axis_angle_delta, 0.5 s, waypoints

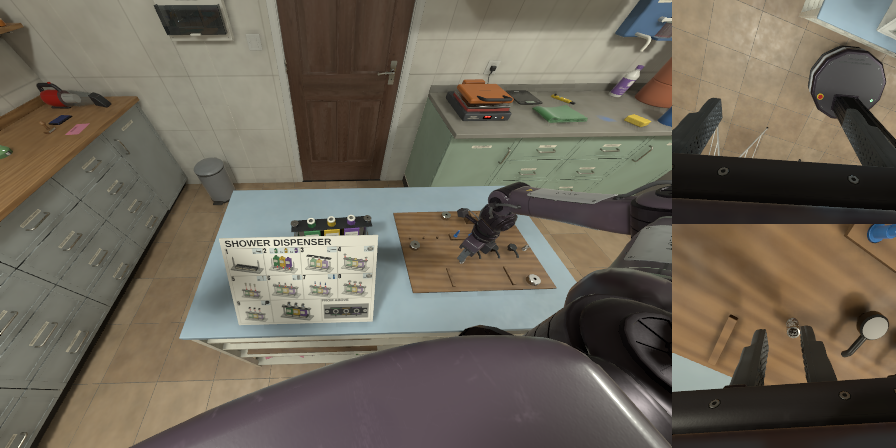R 371 -577 62, -1 1 -100, 33 -94 -1, 29. L 325 482 458, 0 0 -100, 0 -100 0, 110. Base. Head -17 52. Camera 125 -24 753, 59 -18 -79, -30 -95 0

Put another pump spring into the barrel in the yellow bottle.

right position: -0.4 -0.9 -0.3; rotation: 0.10 0.12 0.99 0.5
left position: 0.0 0.0 0.0; rotation: -0.97 0.23 0.02 0.1
base: 0.0 0.0 0.0
head: 0.2 0.0
